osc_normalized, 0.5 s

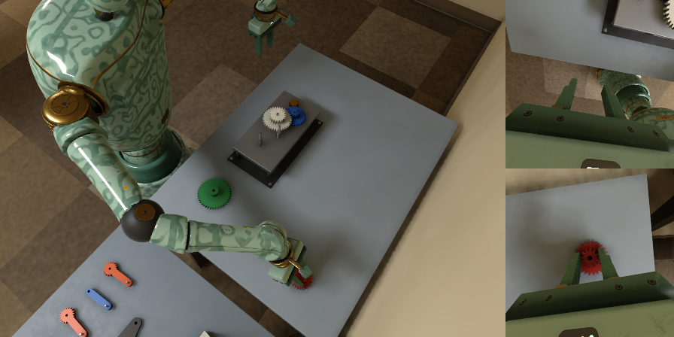R 712 -393 827, 51 -11 -85, -23 -97 -1, 32. L 434 270 986, 0 0 -100, -41 -91 0, 46. Base. Camera 633 -598 1803, -13 45 -88, 97 26 -1

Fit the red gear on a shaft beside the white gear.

[-0.099, 0.243, 0.351, -0.001, -0.002, -0.053, 1.00, 0.000, 0.000, 0.000, 0.000, 0.000, 0.000, 0.16, 0.000, 0.000, 0.000]
